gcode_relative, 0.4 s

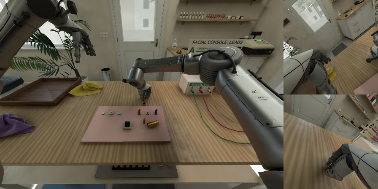R 687 19 29, 0 0 -100, 87 -50 0, 10, tips 16 37 135, 25 64 136, 7 62 136, -11 61 131. L 607 294 330, 0 0 -100, -100 0 0, 104, tips 9 10 133, 25 -112 135, 7 -113 135, -11 -113 131. Camera 144 6 449, 81 4 -59, 5 -100 0

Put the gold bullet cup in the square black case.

T1 G91 G1 X0.0 Y0.0 Z0.0 A0.0 B0.0 C0.0 S0.0
T1 M100 (thumb) 0.3 6.7 -2.1
T1 M100 (index) -0.3 0.3 -0.1
T1 M100 (middle) 0.1 -1.0 -0.8
T1 M100 (ring) 0.0 -3.1 0.0
